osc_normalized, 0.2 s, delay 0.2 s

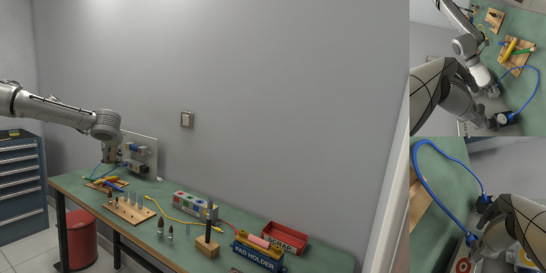R 723 -64 77, 69 -6 -72, 8 100 -1, 12, tips 16 31 122, 18 71 124, 7 47 80, -11 43 71. L 583 79 244, 64 3 -77, -4 100 0, 13, tips 16 -29 122, 18 -71 123, 7 -47 80, -10 -44 71. Base. Camera -74 -1258 567, 78 58 -22, 61 -79 6

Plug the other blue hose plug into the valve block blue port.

[-0.185, -0.001, 0.017, 0.028, 0.024, -0.195, 0.75, 0.000, 0.000, 0.000, 0.000, 0.000, 0.000, 0.000, 0.000, 0.000, 0.000, 0.000, 0.000, 0.000, 0.000, 0.000, 0.000, 0.000, 0.000, 0.74, 0.000, 0.000, 0.000, 0.000, 0.000, 0.000, 0.000, 0.000, 0.000, 0.000, 0.000, 0.000, 0.000, 0.000, 0.000]
